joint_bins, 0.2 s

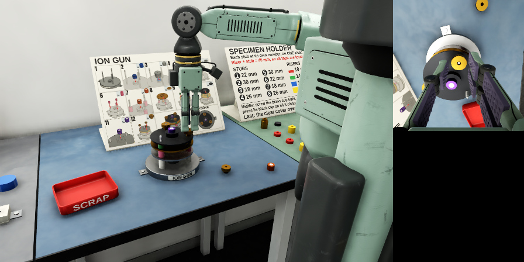R joints 49 110 -77 112 114 -93 -17, 649 82 138, 0 0 -100, -99 12 0, 30. Torso joints 597. Base. Camera -15 299 418, 86 -31 -40, -34 -94 1

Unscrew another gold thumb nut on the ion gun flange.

129 128 129 129 128 128 212 65 128 128 128 128
